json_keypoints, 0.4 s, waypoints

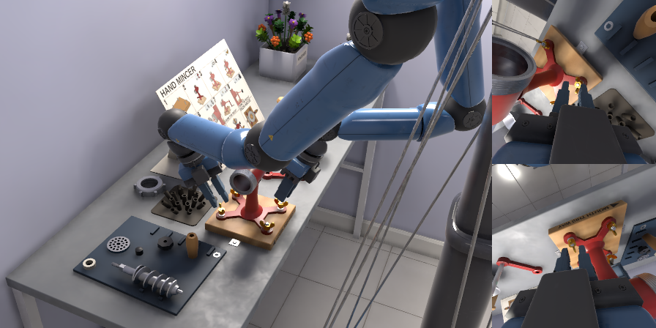R 329 -102 79, 37 10 -92, 12 98 15, 20. L 464 -10 79, -44 -12 -89, 76 48 -44, 21. Base. Camera -40 945 901, 34 -76 -55, -91 -42 1
{"right": {"points": [284.5, -114.0, 189.5, 326.3, -121.9, 75.5, 331.2, -82.9, 81.6]}, "left": {"points": [517.1, 4.3, 185.7, 479.4, -0.2, 70.0, 448.3, -19.8, 88.2]}, "base": [0.0, 0.0, 0.000]}

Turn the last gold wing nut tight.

{"right": {"points": [283.9, -114.3, 168.6, 323.6, -122.0, 53.8, 333.0, -83.6, 61.5]}, "left": {"points": [516.5, 4.4, 163.6, 480.1, -2.0, 47.6, 447.2, -18.1, 66.1]}, "base": [0.0, -0.1, 0.000]}
